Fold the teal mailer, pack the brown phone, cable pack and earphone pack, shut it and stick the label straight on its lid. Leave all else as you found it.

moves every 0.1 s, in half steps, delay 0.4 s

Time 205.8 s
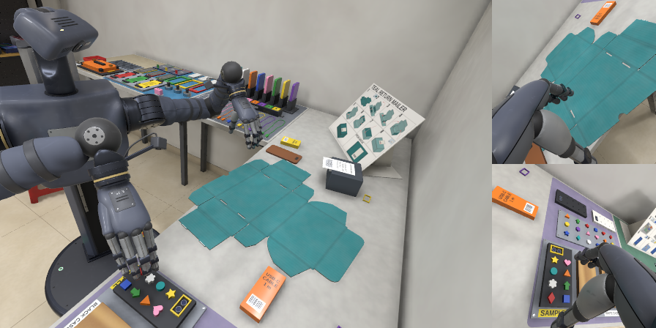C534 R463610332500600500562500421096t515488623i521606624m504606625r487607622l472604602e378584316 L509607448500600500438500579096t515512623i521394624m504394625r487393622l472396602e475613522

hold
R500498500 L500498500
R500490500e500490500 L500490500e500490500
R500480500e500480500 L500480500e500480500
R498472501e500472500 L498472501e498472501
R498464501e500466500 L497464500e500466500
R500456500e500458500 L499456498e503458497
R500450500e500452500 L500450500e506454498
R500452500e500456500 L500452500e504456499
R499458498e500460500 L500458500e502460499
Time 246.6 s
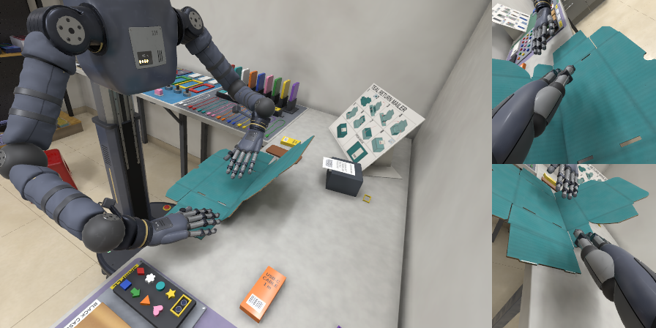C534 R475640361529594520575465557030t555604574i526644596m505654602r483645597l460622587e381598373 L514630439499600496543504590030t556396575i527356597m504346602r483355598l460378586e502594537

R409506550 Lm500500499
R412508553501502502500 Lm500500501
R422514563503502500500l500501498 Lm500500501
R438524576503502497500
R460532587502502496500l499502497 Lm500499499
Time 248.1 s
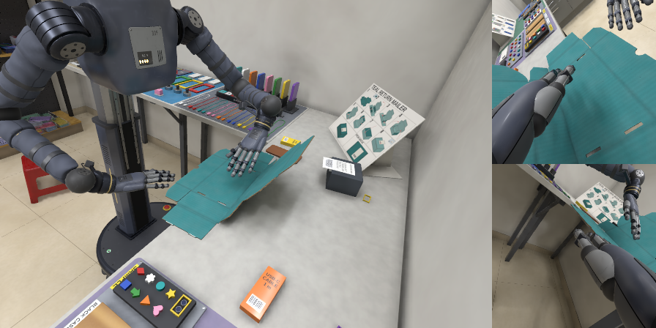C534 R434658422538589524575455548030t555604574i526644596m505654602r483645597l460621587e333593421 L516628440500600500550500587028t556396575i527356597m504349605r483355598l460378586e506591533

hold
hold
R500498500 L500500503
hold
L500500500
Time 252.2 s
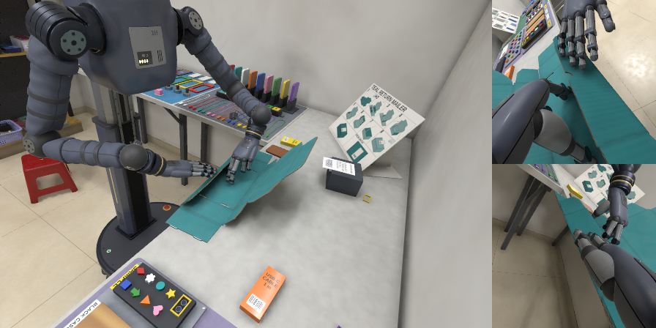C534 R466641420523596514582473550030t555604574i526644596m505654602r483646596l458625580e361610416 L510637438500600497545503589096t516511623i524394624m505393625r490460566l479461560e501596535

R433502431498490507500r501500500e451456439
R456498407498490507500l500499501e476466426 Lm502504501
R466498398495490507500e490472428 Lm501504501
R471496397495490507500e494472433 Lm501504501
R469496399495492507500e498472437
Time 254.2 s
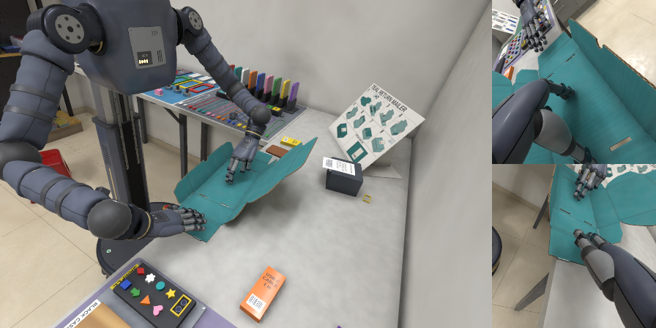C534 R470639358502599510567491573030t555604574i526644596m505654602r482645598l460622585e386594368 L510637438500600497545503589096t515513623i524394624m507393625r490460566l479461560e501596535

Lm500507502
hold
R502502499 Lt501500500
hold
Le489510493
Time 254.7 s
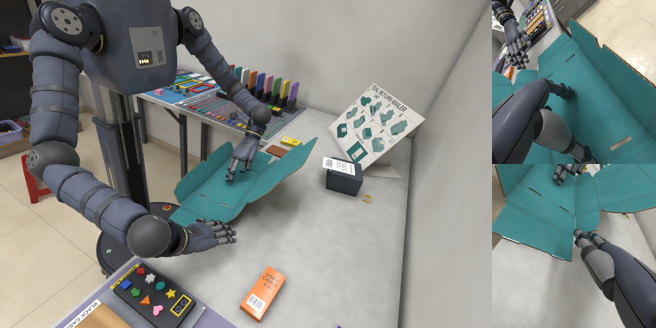C534 R488639350505600507565491576030t555604574i526644596m505654602r482645598l460622585e406590366 L510637438499600497545503589096t515512623i524394624m507393625r490460566l479461560e501596535

Lt500500499e472526484
Lt500502498e460534476
Lt500503498e456536474
Lt500504498e455534470
Lm500508503e464526475
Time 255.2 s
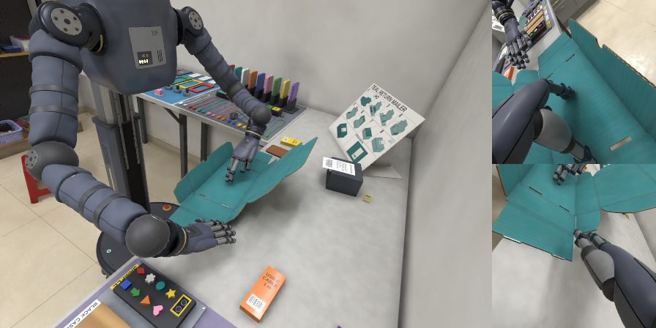C534 R488639350506600507565491575030t555604574i526644596m505654602r482645598l460622585e406590366 L510637438500600497546503589096t515512623i524394624m506393625r490460566l479461560e500597534

hold
hold
Lt500498502
Lt500497503m500508502
hold
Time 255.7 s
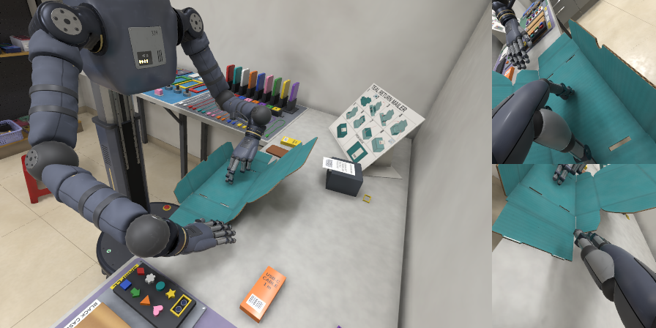C534 R488639350506600507565491575030t555604574i526644596m505654602r482645598l460622585e406590366 L510637438499600496545504589096t515516620i524394624m506393625r490460566l479461560e489605528

R524502498500498500500 Lt500497502
R562502496500494500500 Lt500495502m500509502
R567500515500492500500 Lt500495502
R535500549500494500500 Lt501495501
R489502563498496501500 Lt500495501
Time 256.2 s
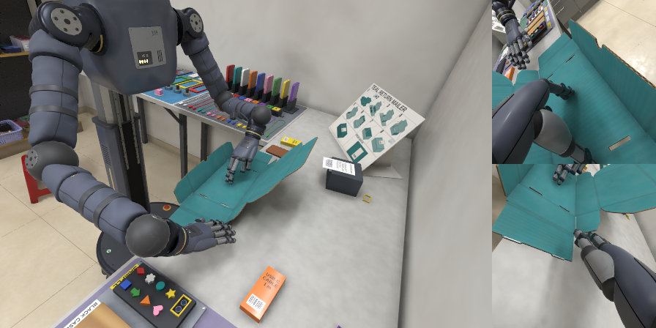C534 R488639350506600507565491575030t555604574i526644596m505654602r482645598l460622585e406590366 L510637438499600496546504589096t515516622i524394624m506393626r490460566l479461560e489606528

R456502554500496500500 Lt500495501
R445502547i501499501 Lt500495502m500510501
R451502550500496500500
R463500559i502500500
R476500566500500500500 Lt500495502m501509502
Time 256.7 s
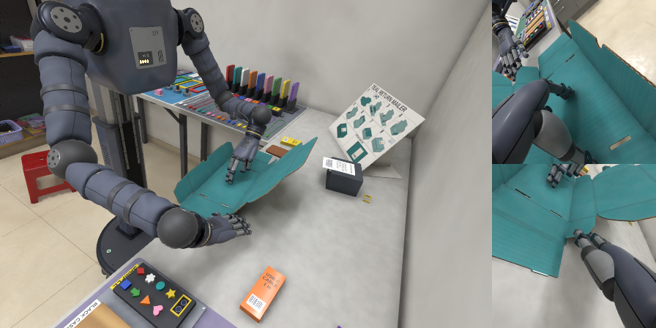C534 R497639358505600507561492579030t555604574i526644596m505654602r482645598l460622585e413591369 L510637438499600496546503589096t515514622i524394624m506392625r490460566l479461560e489605528

R493502570502504499500i503501499
R508502573503506500500i501500500
R521502570501510502500i499500500
R533500566500518500500i499500500
R511500535500516500500 Lm501510502
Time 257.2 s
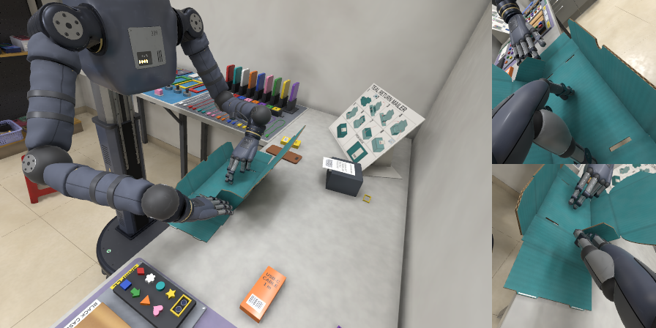C534 R485639373506600506560492580029t555604574i527643597m503653602r482645598l460622585e397598372 L510637438500600497546503589096t515513623i524394624m506393625r490460566l479461560e489605528

R462500485501504502500
R426500450501500504500e436488482 Lt501496501
R413496444502504509500e429484483
R413492450503508510500 Lm501511503
R415492453503510513500
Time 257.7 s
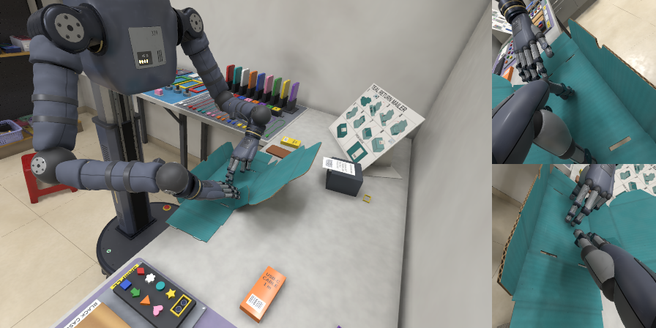C534 R489639390507600506569491572030t555604574i527643597m505653602r483645598l460622585e395603379 L510637438500600497546503589096t515512623i524394624m506393625r490460566l479461560e489605528

R412492458504510515500
R409492463506510513500
R408494482504512512500
R409498509507512512500
R410498532509510511500 Lm500511502
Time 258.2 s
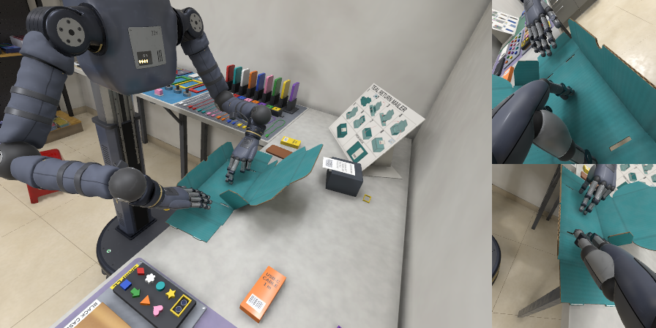C534 R465637377500600508573495568030t555604574i527643597m505654602r483645597l460622585e375598374 L510637438500600497546503589096t515512623i524394624m506393625r490460566l479461560e489605528

R413498542509510511500e418474536
R441500558506508508500
R489502578504504505500 Lt500495501
R533500566505500506500
R563496526509496508500
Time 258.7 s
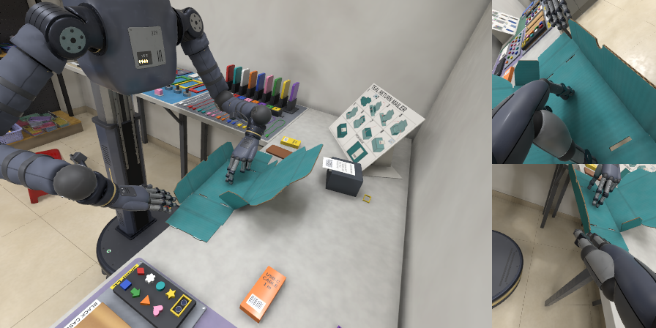C534 R439635376491598515580498560030t555604574i527643597m505654602r483645597l460622585e351588376 L510637438500600497546503589096t515512623i524394624m507393625r490460566l479461560e489605528

R573498492512494511500 Lm501512502
R575498475512492511500 Lt501496500
R578496475512490511500
R580496487510488512500 Lt500497500
R579494505507484512500m499501499r499501499 Lt500496501
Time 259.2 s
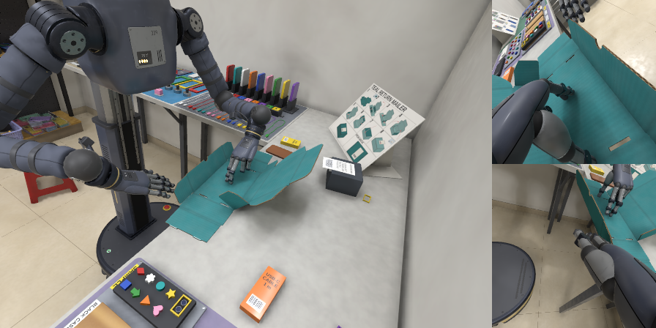C534 R438635392485597521582500558030t555604574i527643597m505654602r483645598l460622585e350590380 L510637438500600497546503589096t515511623i524394624m506393625r490460566l479461560e489605528

R575494526506478511500m498502498
R561496546506474511500m498503497
R539496564506472511500m499501499
R521496555503478507500
R509498526m501499501
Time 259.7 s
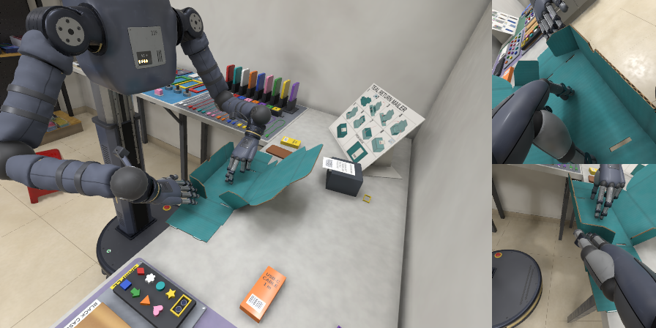C534 R458634388471591528574503567029t555604574i527643597m505651604r482645598l460622585e380596372 L510637438500600497546503589096t515511622i524394624m506394625r490460566l479461560e489605528

hold
hold
Lm501511501
hold
Ri501500500
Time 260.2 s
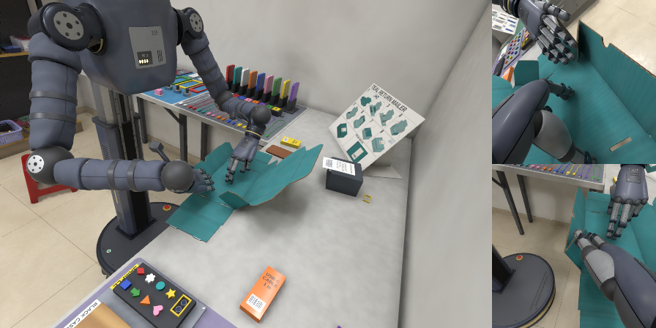C534 R467632400459588525559505580030t555604574i526643597m504654602r482645597l460622585e398599374 L510637438500600497546503589096t515510623i524394624m506394625r490460566l479461560e489605527

R503504500 Lm501511502
hold
hold
R503500500
Lt501497501
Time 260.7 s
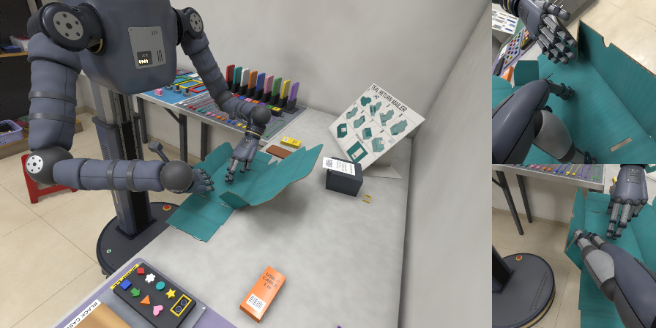C534 R467632400459588525559505580030t555604574i526644597m505653602r482645597l460622585e397599374 L510637438500600497546502589096t515511623i524394624m506394625r490460566l479461560e489605527

hold
R502502490499500498500
R502504455494508489500
R495508421491518482500e455492485
R474508421488524479500 Lm501511503
R456508436486528480500 Lt500497501
R446510456488530482500i499500500
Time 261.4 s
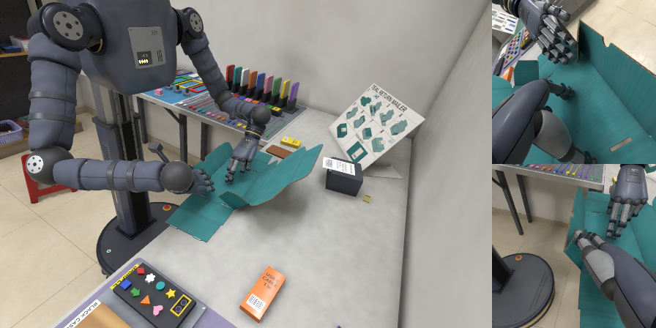C534 R467633399459588525559505580030t555604574i527644596m505653602r482645597l460622585e397599374 L510637438500600497546502589096t515510623i524394624m506394625r490460566l479461560e489605527

R442512473489528480500
R438512484489528480500
R435514493489528480500 Lt500498500
R434516502488528479500e386484566
R435516506488528479500 Lm501510502
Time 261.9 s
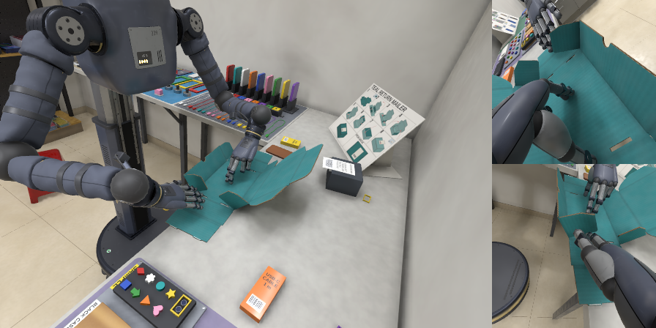C534 R459635381482596522577500564030t555604574i527644596m505653602r482645597l460622585e376596372 L510637438500600497546503589096t516510623i524394624m507394626r490460566l479461560e489605527

R435524509489530480500 Lt500497500
R442538511492530484500 Lt500497501
R460566517496528488500 Lm500510501
R488580520498526491500
R524552511499526496500
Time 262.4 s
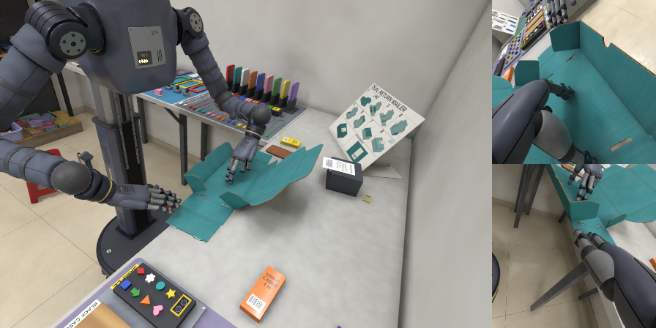C534 R442638379508599512590488541030t555604574i526644596m505653602r482645597l460622585e344591387 L510637438500600497545503589096t516510623i524394624m507394626r490460566l479461560e489605528

R553508496499522498500
R553470483501506494500e532526489 Lm501510502
R541448474502488490500e522508457
R529442469504476489500e515492433 Lt500498500
R525444467503468487500m499501498e519486425
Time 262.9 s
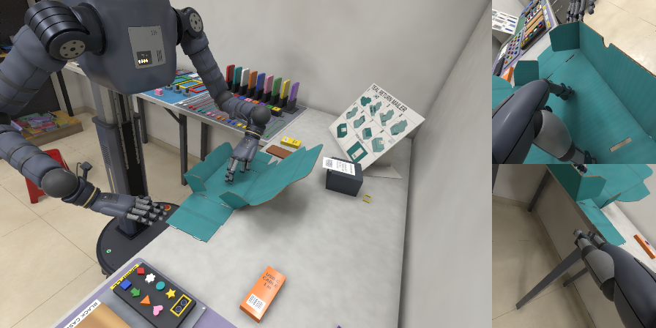C534 R435653382521598504596479516030t555604574i526644596m505653602r482645597l460622585e335594410 L510637438500600497546502589096t515510623i524394624m506394625r490460566l479461560e489605527

R530450476504464489500i500501499e530492429 Lm501510502
R536456487504464492500
R541462493505464493500i500502498
R543466496503462495500i500502497
R545468502502462496500
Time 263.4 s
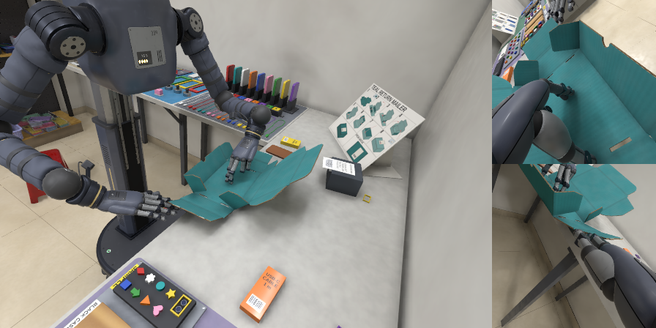C534 R446641376529595508592470527029t555604574i527642598m505653602r482645597l460622585e342595398 L510637438500600497546502589096t515510623i524394624m506394625r490460566l479461560e489605527

R550472508503464497500i500503497m500500501
R554474510503464497500i500502498m500499501
R557476513502464499500i500501499m501500500
R563480521500462500500i500499501m500501499 Lm501510502
R570486526498464501500
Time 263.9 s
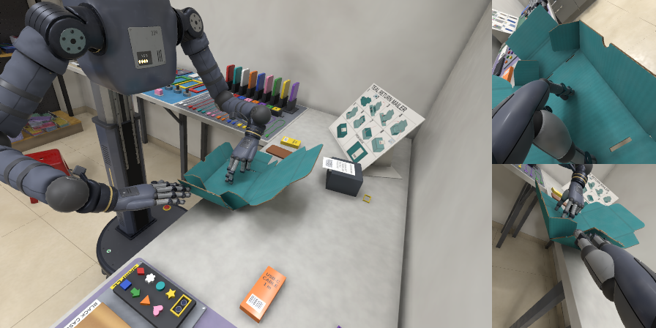C534 R457630374529593521574464556029t555604574i526642598m504653601r482645597l460622585e356595381 L510637438500600497546503589096t515510623i524394624m506394625r490460566l479461560e489605527

R572490532498466501500i500499501
R563492534498472501500m499501499
R536496522498484501500
R512500508
Rm500501498
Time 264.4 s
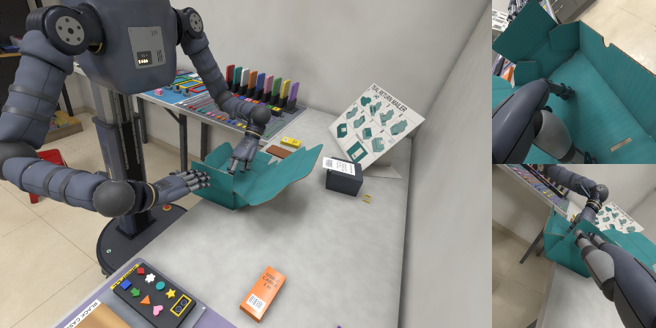C534 R472624379520593531550463579030t555604574i527644596m505653603r482645597l460622585e382596370 L510637438500600497545503589096t515510623i524394624m506394625r490460566l479461560e489605527

R502500499m500501498
Rm500501499
R501502494
R488504469498500501500
R476506442496500501500
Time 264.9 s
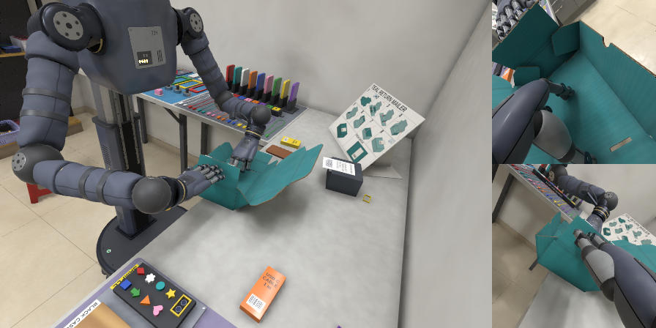C534 R481623384515593533538464585030t555604574i526643597m504654602r482645597l460622585e394596370 L510637438500600497545503589096t515510623i524394624m506394625r490460566l479461560e489605527

R470508429494500502500m500500499
R472514427493500503500m500500499
R472522430491500505500m500499501
R475520438489500506500 L502512509
R485474453485500507500 L504476515506500501500
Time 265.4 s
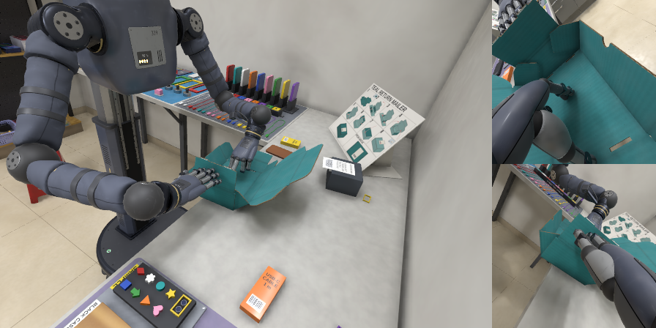C534 R477623377515594532539465585031t555604574i526643597m504655600r482645597l460622585e393594368 L510637438500600497545502589096t515510623i524394624m506394625r490460566l479461560e489605527

R497428477482500509500 L507440528506498501500
R516420520484500508500 L517444556500494500500t500502500m500498500
R535438562485500507500 L525476588498492501500t500504500m499492499
R545456584488500504500 L529496603497490503500m499492498e480490583
R550468591491500505500 L532504603497490503500m499495499e473488584
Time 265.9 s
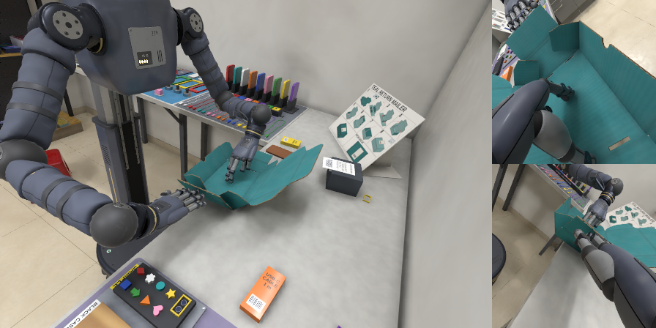C534 R470625359511597523540475588030t555604574i526643597m504653602r482645597l460622585e390588362 L510635439499600499545501589096t515509623i524394624m507400627r490460566l479461560e490605528

R550472591493500503500 L531508601498490501500e473482584
R549472589494500502500 L529506600498488501500m500499500e473478581
R547474590494500502500 L528506601498488501500e471476575
R549474592491500502500 L528506601497490500500
R549472592491500502500 L529508600496490501500
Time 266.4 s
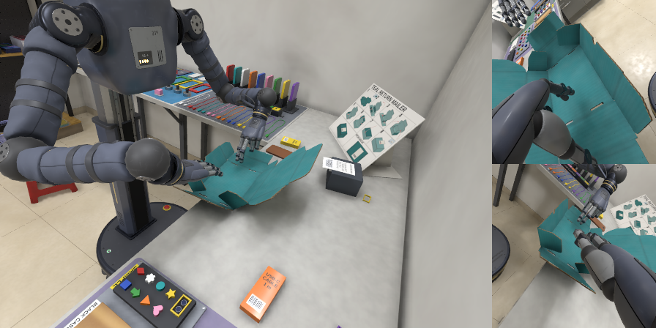C534 R479609374504599510541490591030t555604574i526643597m504653602r482645597l460622585e398586361 L517628462499600497538504592096t515512623i524394624m506395625r490460566l479461560e488601547

R545474584493500503500 L529508593498490501500
R526486551 L517504556
R507496515 L504502517
L499500498501500502500
hold
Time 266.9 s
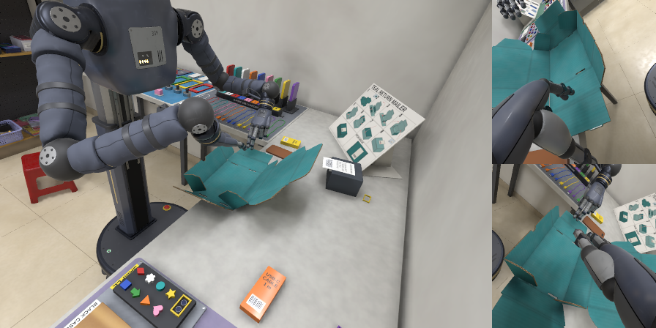C534 R493601399501600502541498591030t555604574i526643597m504653602r482645597l460622585e416587366 L525629489498600493528507596096t515512623i524394624m506394626r490460566l479461560e480594568

L499500498500500500500
hold
hold
hold
R497500500
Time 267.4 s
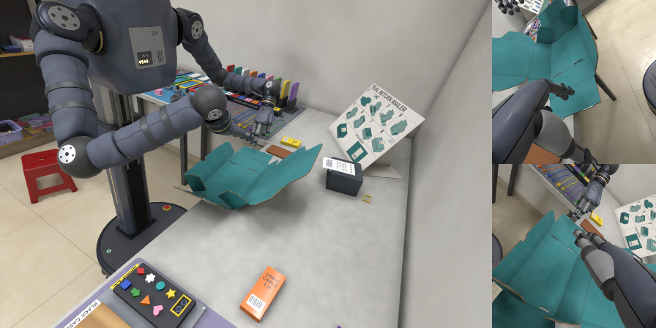C534 R496599405500600500542500591030t555604574i526644597m504653602r482645597l460622585e421587369 L528630496498600493525507596096t515512623i524394624m506394626r490460566l479461560e478592571

hold
hold
hold
Rt503498501i500498502
Rt519481512i499490511m501493507r501491508l500499502
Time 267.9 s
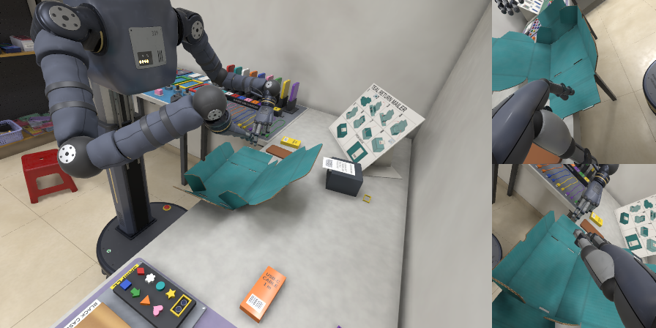C534 R496599405500600500542500591030t555604574i526644597m504653602r482645597l460622585e421587369 L528630497498600493525507596096t515512623i524394624m506394626r490460566l479461560e478592571

Rt522452530i499480518m501479516r502455523l502481515
Rt500424544i498473521m502468520r506411506l511438515
Rt456411539i498474516m501462515r507409462l518421484
Rt445430521r505444451l514442461
Ri499490505m500486503l511478464
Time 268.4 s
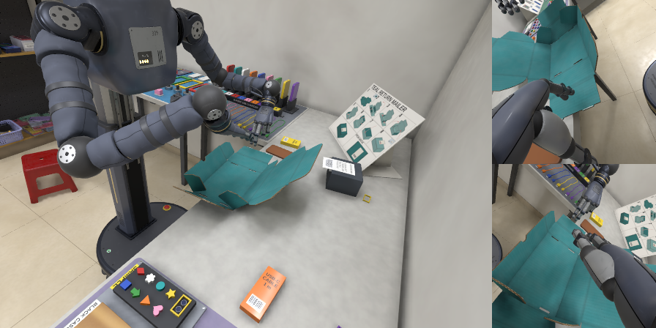C534 R496599405500600500541500591032t561600576i526641600m504652603r482643599l460622585e421587369 L528630497498600493525507596096t515512623i524394624m506394626r490460566l479461560e478592571

Rt481481497l505498485
Rt491492498r500500494l502500494
Rt493496499l501501496 Lt505497501i500498499m500499500
Rr500500498l500500498 Lt531478502i501490496m500491499r500500505l500500501
Rr500500499l500500499 Lt555448490i502475485m499481495r498491535l500500514
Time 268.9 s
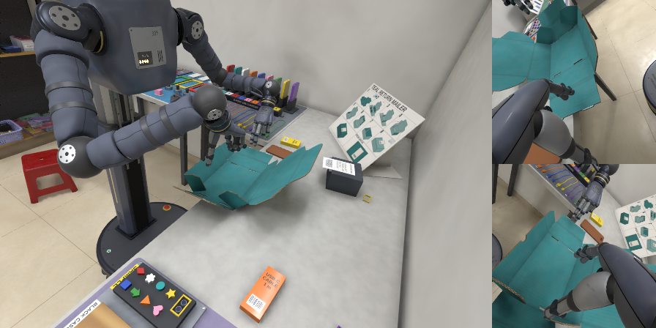C534 R496599405500600500541500591096t526495625i524608623m506608625r490540572l478539566e421587369 L528630497498600493525507596096t515512623i524394624m506394626r490460566l479461560e478592571

Lt553421470i503470479m499468487r494449553l492478540
Lt518412454i502474478m498464480r492404530l483435537
Lt485432460i501486486m499479487r493412500l481423513
Li500495494m499490491r499450482l485442487
Lt486486492i500498498m500495494l496474483
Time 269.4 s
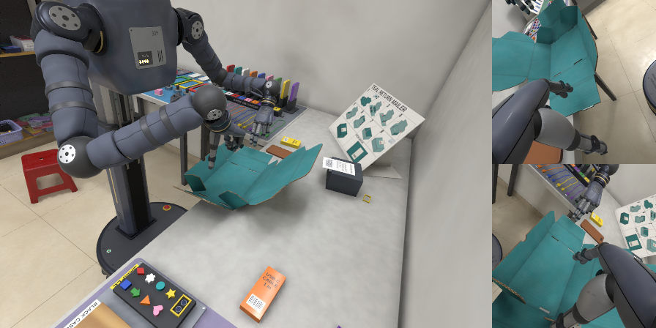C534 R496599405500600500541500591096t515488623i523604625m506606626r490540567l479539560e421587369 L528630497498600493525507596093t547492624i524383619m506384624r490461577l479462563e478592571

Lt494495497m500495495r501492492l501491491
Lt497499500r500493493l502495496
Lt498499500
hold
hold
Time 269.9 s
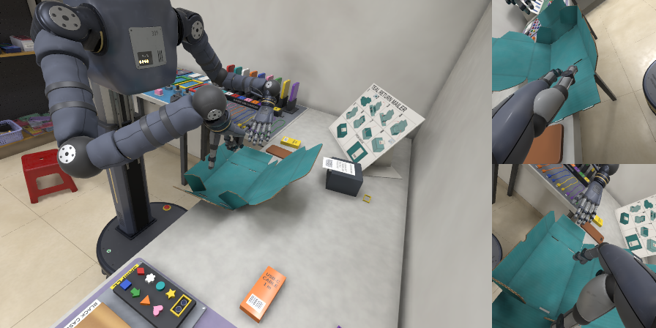C534 R496599405500600500541500591096t515488623i523604625m506606626r490540567l479539560e421587369 L528630497498600493525507596029t558398575i526357597m504350605r482362604l458382589e478592571

Lt501500499
hold
Lt500500499
Lt499500500
hold
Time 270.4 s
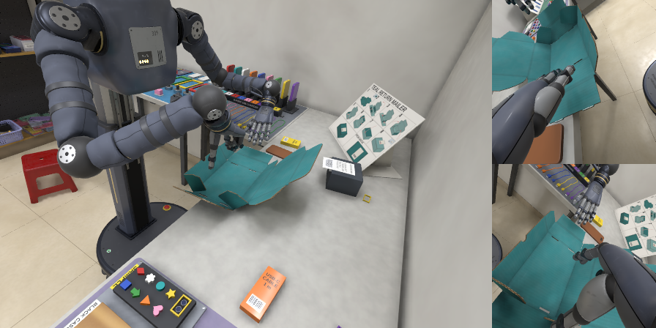C534 R496599405500600500541500591096t515488623i523604625m506606626r490540567l479539560e421587369 L528630497498600493525507596029t556396575i527356597m504347602r482355597l460377586e478592571

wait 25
Rt500512502i500494501m500493500 L516510497500496503500
R503502503t500517502i500488501m500488500 L532520495501494504500
R509510521t500516501 L537524495499494506500
R516520541t500511500m500489500 L537524495498492504500
R516524551t500504500i501494499m500489500 L536522494500492503500
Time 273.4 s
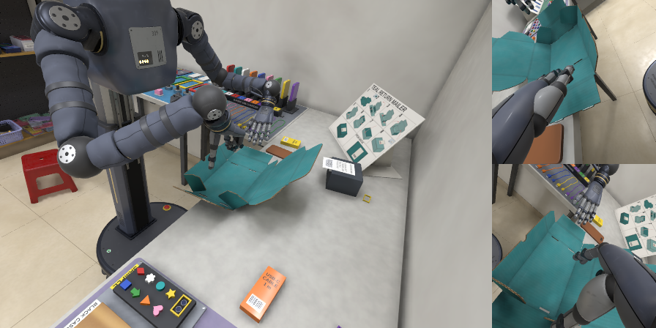C534 R496599405500600500541500591096t515488623i523604625m506606626r490540567l479539560e421587369 L528630497498600493525507596029t555396574i527356597m504347602r482355597l460377586e478592571

R515526550t500505500i500502500m500499500 L536518491500496503500
R512538537t501517499i500495500m500496499r500501498l500500498 L540514488500498500500
R509550524t500502500i500498500m501496500r500500499l501500500 L540510486
R503556510i500499499l500500501 L537506483499498498500
R500558503i500498499m500498500l500500501 L536502481499500496500
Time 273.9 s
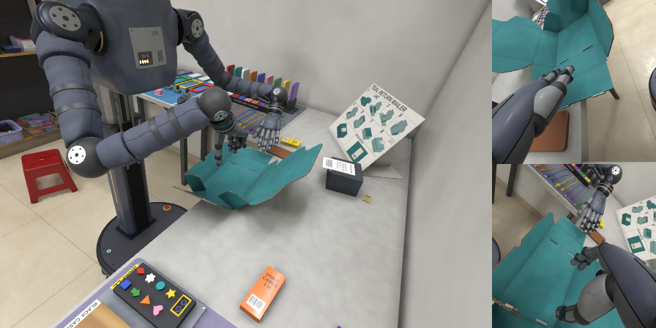C534 R499603413500600500541500591068t515507625i524590626m506589626r490540567l479539560e424589372 L537636495494600493519509598029t555396574i527356597m504347602r482355597l460377586e483594565

R497560500i500497500 L536500481
R500558500 L538500480499502496500
R500558500i500498500 L538500480499502496500
R500558500 L535500477499502496500
R500552500 L525500454
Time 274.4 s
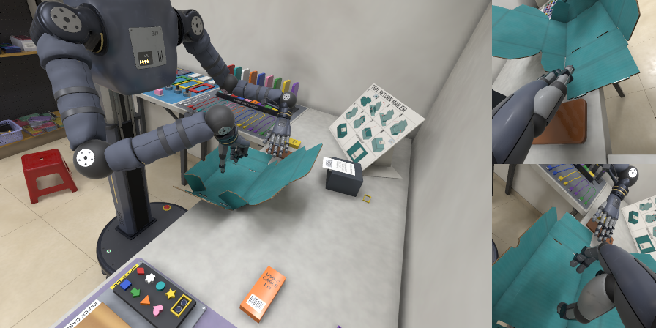C534 R501617419500600500541500591060t515511625i524588625m507584626r490540566l479539560e422594377 L548639491495600492518509598029t555396574i527356597m504347602r482355597l460377586e491595557

R500546500 L507500435
R499538498 L475498451
R499530498 L445498480500502497500
R497524500 L433500503499504498500i500501501
L432502509498504501500i501501501
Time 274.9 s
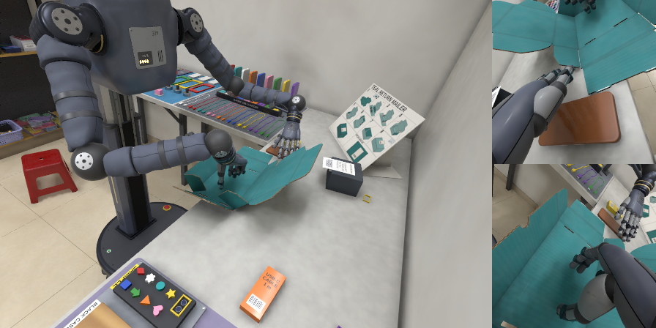C534 R501632419500600500541500591059t515510625i524584625m506584625r490540566l479539560e419598380 L557639483497600491519509598029t555396574i527356597m504347602r482355597l460377586e498594547

Rt499501500 L435502499i502501500
L436502488501502502500i502499498e460516520
Rt498502500i501502501m501502501 L439502475i503498498
L444500463500500500500i503499498
Rt498503500i501503500 L454500453500496500500i501500499
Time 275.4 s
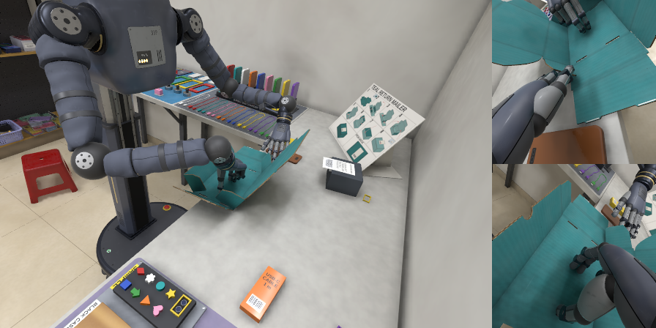C534 R502636419501600500542500591060t516508624i523583625m506583625r490540566l479539560e418598381 L544639478498600491521509597029t555396574i525357598m504347602r482355597l460377586e491598551

L463502442500490500500i499500500
Rt497503500m500502501 L473502435500484500500m501499499
L481500438500482500500
Rm500502501 L491500461500488500500
L499500486
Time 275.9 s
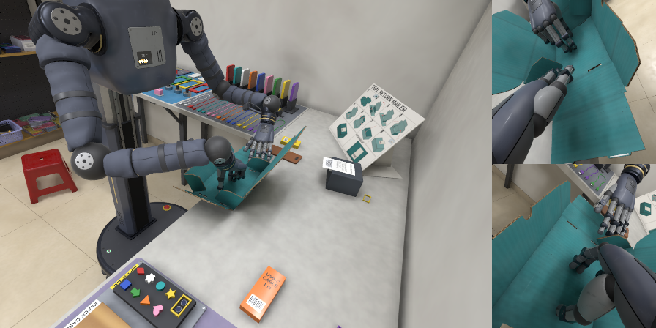C534 R502636419501600500542499591060t516508624i524583626m507584625r490540566l479539560e418598381 L527639470498600491520509598028t555396574i528357597m504348603r482355597l460377586e482602553

hold
Rt497503500m500502501
hold
Rt496504500i500501500
Rt496504501i499501501 L506504498
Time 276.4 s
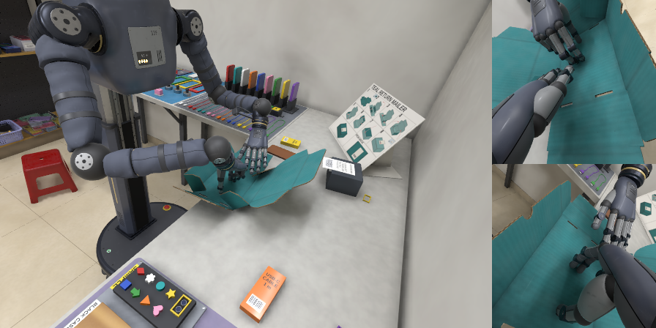C534 R502636419501600500542500591061t516509624i524585625m506584625r490540566l479539560e418598381 L522638458500600491509509599029t555396574i527356596m504346602r482355597l460377586e480606547

L506506498
L506504498
Rt497503500 Lr499501501
Rt499504500i500499500m500498500
Rt500509499i500497499m500495499r500501498l500500498
Rt500514499i500494500m500493499r500500497l501500497
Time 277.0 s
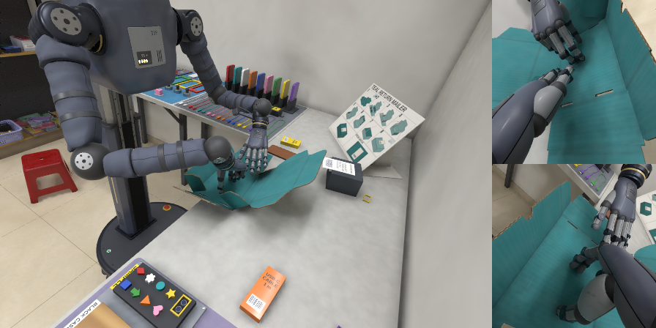C534 R502636419501600500542500591061t515509625i523585626m506584625r490540566l479539560e418598381 L522639458500600491509509599029t555396574i527356596m504347602r483355597l460377586e480606547

R497524497t500513499i500495500m500495499r500500497 L502502512501500502500
Rt500510499m500499500r500500497l501501497 L498502551501504502500
Rt500505500i500496500m500503501r500500497 L491500587503504503500e473480568
Rt500502500i500497500r500500497l500500498 L481498600503498507500e462476577
Rt500500501m500503500r500501498l500501498 L473494597505492509500e459472577
